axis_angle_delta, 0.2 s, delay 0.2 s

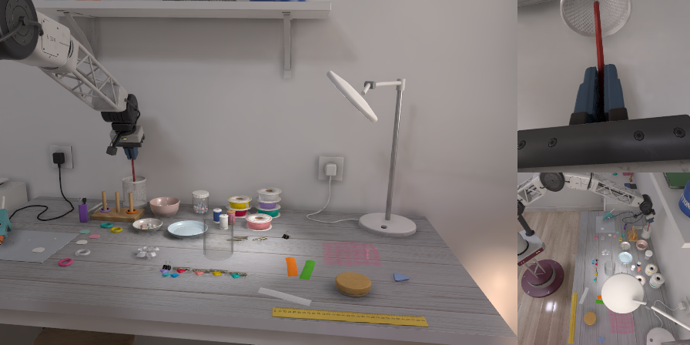R 844 900 188, 32 35 -88, -73 68 0, 6. Camera 254 -513 507, 61 75 -25, 78 -63 2

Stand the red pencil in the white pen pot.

position: 0.0 0.0 -4.4; rotation: 0.10 -0.08 0.99 0.3; gripper: 0.0
